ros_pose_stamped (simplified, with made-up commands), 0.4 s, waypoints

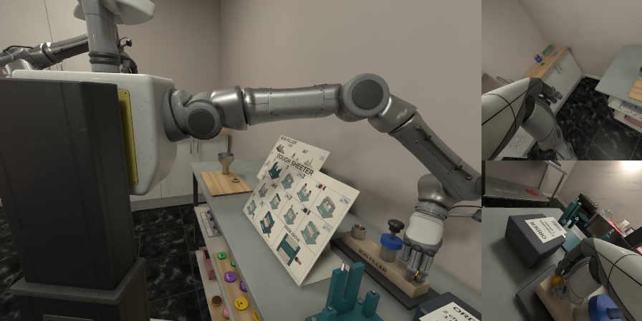R -8 -814 72, 0 0 -100, -71 70 1, 17, tips 16 33 134, 25 67 135, 7 66 135, -11 44 64. L 592 248 522, 0 0 -100, -100 0 0, 104, tips 9 10 133, 25 -112 135, 7 -113 135, -11 -113 131. Base. Camera -494 -376 491, 96 6 -29, 7 -100 4
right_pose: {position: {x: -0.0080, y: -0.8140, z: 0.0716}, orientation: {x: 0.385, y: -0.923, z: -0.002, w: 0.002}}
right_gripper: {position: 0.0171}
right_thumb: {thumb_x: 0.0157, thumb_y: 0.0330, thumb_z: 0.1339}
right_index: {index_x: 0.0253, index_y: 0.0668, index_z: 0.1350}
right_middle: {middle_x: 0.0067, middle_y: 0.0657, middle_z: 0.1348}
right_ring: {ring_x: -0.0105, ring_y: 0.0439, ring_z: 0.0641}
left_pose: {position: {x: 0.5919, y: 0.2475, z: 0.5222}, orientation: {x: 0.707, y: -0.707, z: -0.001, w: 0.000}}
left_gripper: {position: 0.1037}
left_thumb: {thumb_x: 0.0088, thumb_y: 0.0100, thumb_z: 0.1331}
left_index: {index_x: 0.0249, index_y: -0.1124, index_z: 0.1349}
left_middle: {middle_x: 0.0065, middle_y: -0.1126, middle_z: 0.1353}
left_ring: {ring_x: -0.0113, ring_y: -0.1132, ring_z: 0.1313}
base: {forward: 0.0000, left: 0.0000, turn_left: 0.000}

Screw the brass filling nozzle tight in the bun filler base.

right_pose: {position: {x: -0.0106, y: -0.8145, z: 0.0719}, orientation: {x: 0.050, y: -0.999, z: -0.002, w: 0.003}}
right_gripper: {position: 0.0021}
right_thumb: {thumb_x: 0.0157, thumb_y: 0.0449, thumb_z: 0.1304}
right_index: {index_x: 0.0247, index_y: 0.0625, index_z: 0.1337}
right_middle: {middle_x: 0.0068, middle_y: 0.0605, middle_z: 0.1331}
right_ring: {ring_x: -0.0106, ring_y: 0.0456, ring_z: 0.0606}
left_pose: {position: {x: 0.5916, y: 0.2479, z: 0.5222}, orientation: {x: 0.707, y: -0.707, z: -0.001, w: 0.000}}
